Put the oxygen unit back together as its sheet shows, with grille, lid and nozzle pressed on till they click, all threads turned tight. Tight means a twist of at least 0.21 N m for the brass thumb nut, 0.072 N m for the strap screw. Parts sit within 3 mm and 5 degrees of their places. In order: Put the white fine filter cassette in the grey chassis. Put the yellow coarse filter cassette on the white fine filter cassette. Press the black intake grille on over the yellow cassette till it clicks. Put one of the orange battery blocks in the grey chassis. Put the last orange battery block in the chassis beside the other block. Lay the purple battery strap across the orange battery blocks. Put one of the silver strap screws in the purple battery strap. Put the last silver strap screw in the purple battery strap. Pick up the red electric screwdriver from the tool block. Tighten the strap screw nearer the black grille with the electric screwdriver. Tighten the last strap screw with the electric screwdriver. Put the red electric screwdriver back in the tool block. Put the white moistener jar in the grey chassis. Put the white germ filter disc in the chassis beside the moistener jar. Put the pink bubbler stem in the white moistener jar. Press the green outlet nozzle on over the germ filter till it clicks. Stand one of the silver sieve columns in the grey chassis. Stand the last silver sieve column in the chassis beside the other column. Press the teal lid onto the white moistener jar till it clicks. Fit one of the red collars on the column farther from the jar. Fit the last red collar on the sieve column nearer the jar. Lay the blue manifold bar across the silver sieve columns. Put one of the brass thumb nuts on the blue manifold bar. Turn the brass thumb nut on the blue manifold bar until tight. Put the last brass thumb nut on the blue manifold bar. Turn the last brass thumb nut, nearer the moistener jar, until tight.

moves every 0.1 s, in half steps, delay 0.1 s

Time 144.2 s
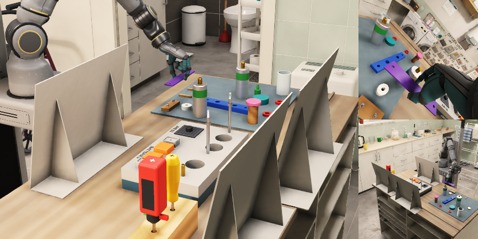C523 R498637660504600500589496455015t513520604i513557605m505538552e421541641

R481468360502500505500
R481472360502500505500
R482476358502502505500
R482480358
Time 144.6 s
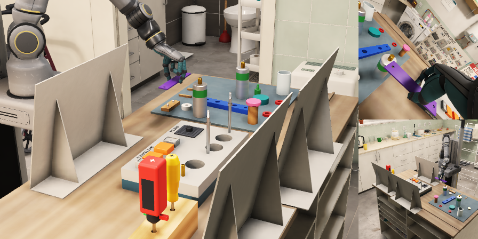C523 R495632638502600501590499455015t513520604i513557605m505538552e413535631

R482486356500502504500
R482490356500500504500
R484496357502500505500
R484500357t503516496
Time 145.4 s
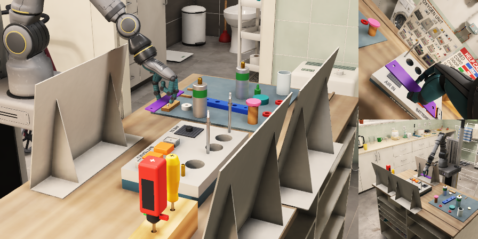C523 R490632592497600503589504455015t514520605i513557605m505538552e409533619

R487536360503500503500
R488544365
R491552385501500503500
R492556409
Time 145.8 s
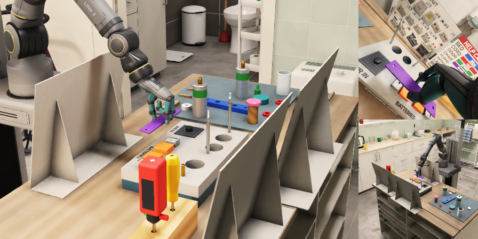C523 R488638570495600505589507455015t515520605i513557605m505538552e412537605

R496552443
R496544471
R498530489
R500520496
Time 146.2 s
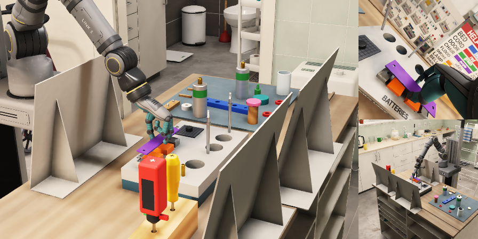C523 R487646561494600505589508455015t515520605i513557605m505538552e415543595

Rt500517496
hold
hold
R500500500
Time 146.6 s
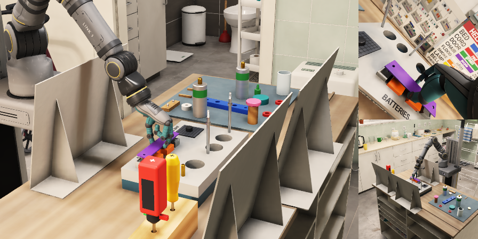C523 R487648560494600504589507455015t514520605i513557605m505538552e416544594

hold
hold
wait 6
R500498500502498501500
R500500500
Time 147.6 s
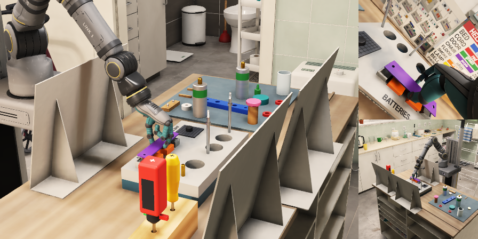C523 R487648561494600504589507455015t513520605i513557605m505538552e416544594

hold
R500500500500500500500
hold
hold
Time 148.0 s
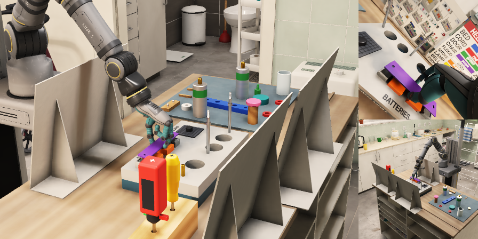C523 R487648561494600505589508456015t513520605i513557605m505538552e416544593

hold
R496504499497500503500
R494506500494498504500
R494510500493498506500
R494510498494498504500
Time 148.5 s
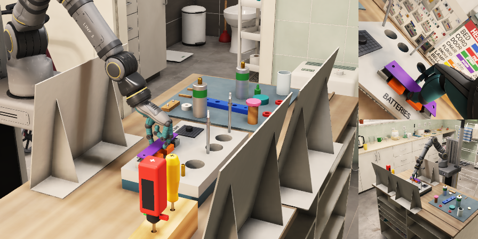C523 R487649561493600504589508456015t513520605i513557605m505538552e417544594

R496510499
R498510499
R499506502
R502504505
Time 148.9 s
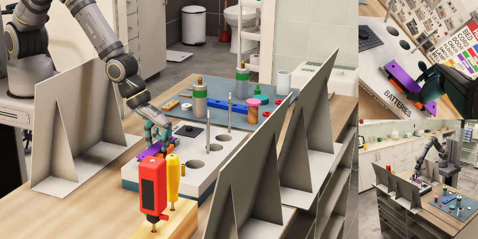C523 R486650560491600501589509456015t513520605i513557605m505538552e419544596

hold
R502502505
R501502503503500499500
R502502501505500498500
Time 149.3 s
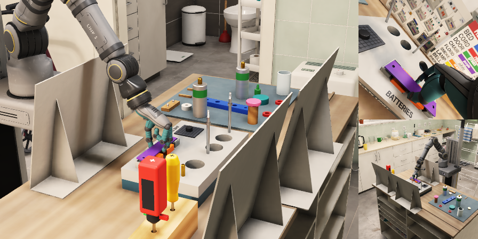C523 R486651561491600501589509456015t513520605i513557605m505538552e419544596

R503502499505500498500
R505502498505500498500
R505500498
R506500496
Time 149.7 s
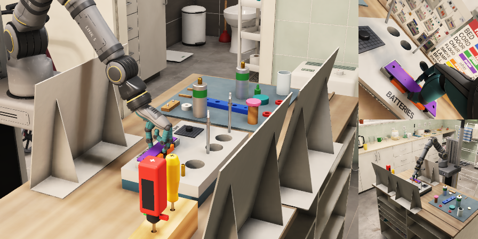C523 R486652561492600503589509456015t513520605i513557605m505538552e419545594

hold
hold
Rt503517495i502486496
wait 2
Rt501509498i500493498
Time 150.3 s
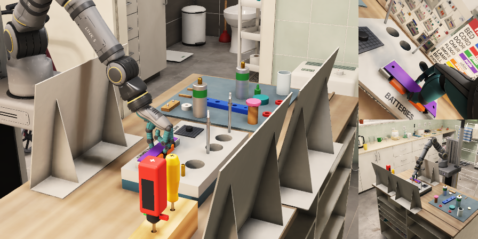C523 R487652561492600504589509456015t513519605i514556605m505538552e418546593

Rt499500500i499500500
Rt500499500i500501500
Rt500499500i501502500
Rt500499500i500502500
Rt500498500i500503500
Rt500497500
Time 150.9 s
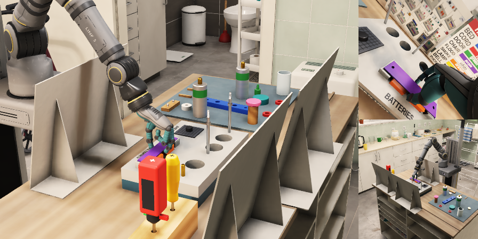C523 R487652561492600504590509456020t513516605i513559605m505538552e418546593

hold
Ri500502500m500499503
Rt500501500m500499505
R500496500
R500488500i499501500m500500505
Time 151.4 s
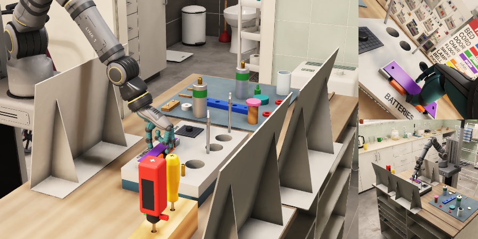C523 R487652561492600504590509456023t513514605i513562605m505537555e418546593

R500478500m500500505
R500470500
R501470498m500500503
R499476497
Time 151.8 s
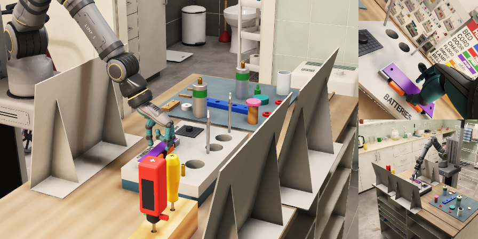C523 R487649561492600504590509456022t513515605i512563605m505537561e417544594

R501482498
hold
hold
hold
